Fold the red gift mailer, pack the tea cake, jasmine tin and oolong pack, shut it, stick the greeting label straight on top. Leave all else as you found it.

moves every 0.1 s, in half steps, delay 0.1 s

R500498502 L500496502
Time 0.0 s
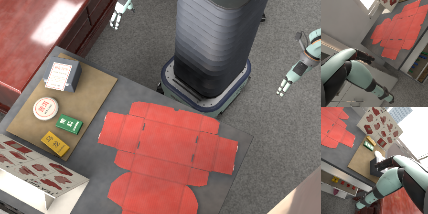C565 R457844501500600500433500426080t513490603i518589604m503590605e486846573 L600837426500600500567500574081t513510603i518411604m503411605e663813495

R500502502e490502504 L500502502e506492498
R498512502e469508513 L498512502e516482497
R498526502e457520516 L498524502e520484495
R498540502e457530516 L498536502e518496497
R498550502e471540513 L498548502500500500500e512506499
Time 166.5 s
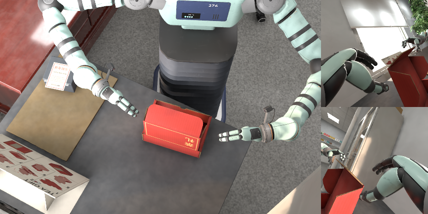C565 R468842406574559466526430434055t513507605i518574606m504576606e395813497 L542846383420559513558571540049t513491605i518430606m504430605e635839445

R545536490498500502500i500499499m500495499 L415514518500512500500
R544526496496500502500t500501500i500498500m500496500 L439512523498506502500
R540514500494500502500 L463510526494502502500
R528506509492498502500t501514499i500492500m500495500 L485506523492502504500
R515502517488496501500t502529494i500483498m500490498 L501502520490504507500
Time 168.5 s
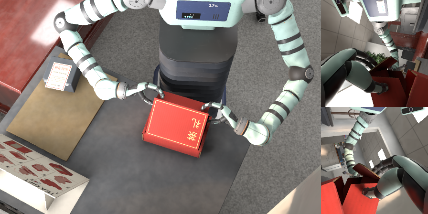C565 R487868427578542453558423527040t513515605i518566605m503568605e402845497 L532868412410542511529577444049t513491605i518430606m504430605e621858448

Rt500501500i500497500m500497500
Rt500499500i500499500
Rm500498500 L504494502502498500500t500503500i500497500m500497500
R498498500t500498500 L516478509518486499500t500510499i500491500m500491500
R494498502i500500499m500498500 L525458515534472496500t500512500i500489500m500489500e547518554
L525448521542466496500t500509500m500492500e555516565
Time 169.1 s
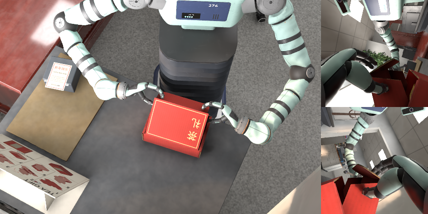C565 R487868427578543454558423527039t513515605i518566606m504568606e402844497 L533867412410542510532580450054t513494605i518427606m504427605e624859450

Ri500499500 L515444527546464498500t500504500
L495448530546464498500
L476454531544466498500
L461468528544466498500
L449482523546464496500
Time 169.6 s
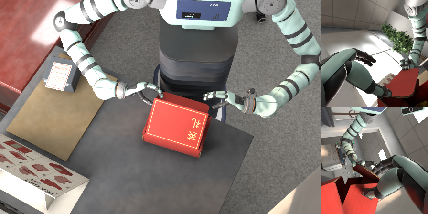C565 R486868428578543454558423527041t513514605i518566605m503568606e402844497 L534854418411545499545589498071t513502605i518419606m504419606e636860465

L443492519546464496500
Rt500499500 L441500515544464498500
L441504511544464498500
L444508505544462496500
L444514501544462494500
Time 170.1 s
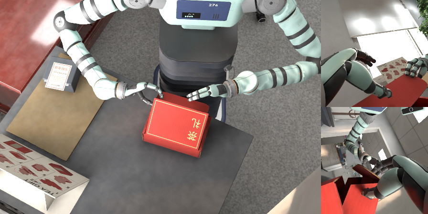C565 R486868428577543454558423527041t513513605i518566606m503568606e402844497 L519853422414550490539578549071t513502605i518419606m504419605e636852456

L446518501540466494500
L466526500522480495500
L488530497502492498500
Ri500499500 L498520496
L502508500
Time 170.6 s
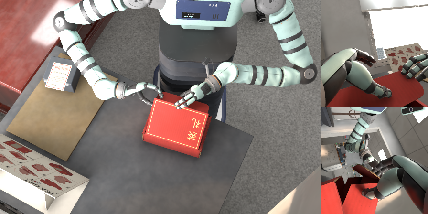C565 R486868428578543454558423527042t513513605i518566606m503569606e402844497 L508859421418556484526561575071t513502605i518419606m504419605e624857449

L502500502498500500500
hold
hold
R496482496524510495500
R491468490549518488500t500496500i500503500m500501500
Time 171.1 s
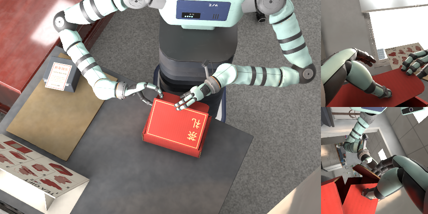C565 R486868428578543454558423526042t513513605i518566606m503568606e402844497 L508860421418555483526562574071t513502605i518419606m504419605e623858450

R489466481557522487500t500490500i500510500m500508500
R487472475557522487500t500486500i500514500m500513500
R487478469557522487500t500488500i500512500m500512500
R490484465557524487500m500507499 Lt499500500
R490490463557524489500
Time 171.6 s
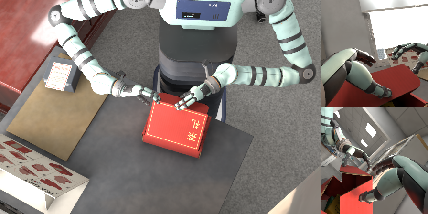C565 R483862422575556465549417474065t512501605i518578606m503578606e398835498 L508860421418555483526561574070t513502605i518419606m504419605e623858450

R490492463557522489500
R492496462557522487500
R496500462557524487500
R498504462557524489500 Lt498500500
R498508462557524489500
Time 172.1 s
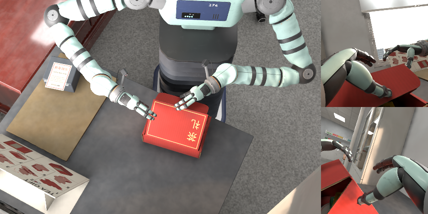C565 R480862411577561482529441425070t512498605i518581606m503581605e397826491 L508860421419555483526561574070t513502605i518419606m504419605e623858450

R502512464557522489500
R504514466557522489500
R507518470557524489500
R513522475557522489500
R517524479557522489500t501501500 L502498502
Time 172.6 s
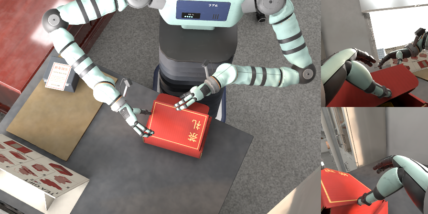C565 R481866402582557498506489401071t512497605i518581606m503581605e401814477 L508860421419555483526561574070t512502605i518419606m504419605e623858450

R519526481559522489500
R519530483559522489500t501502500
R521530487557522491500
R521530489557522491500 Lt500501500
R520532491557522491500t500502500
